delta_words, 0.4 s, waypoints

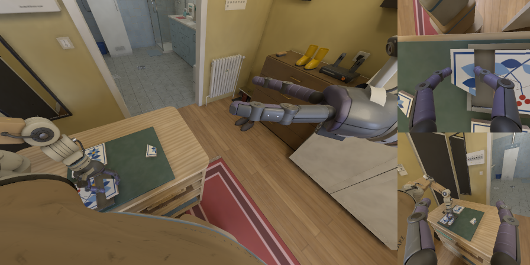R 89 115 188, -88 8 47, 48 20 85, 126, tips 0 -74 146, 0 74 147. L -368 583 197, 27 95 -19, -85 14 -52, 42, tips 0 28 146, 0 -31 146. Base. Camera 649, 2 75 66, 100 -2 0

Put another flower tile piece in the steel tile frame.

R away 1 tipaway 0 L left 25 down 6 near 11 cw 2 close 14t500487497i500520495 B500500500
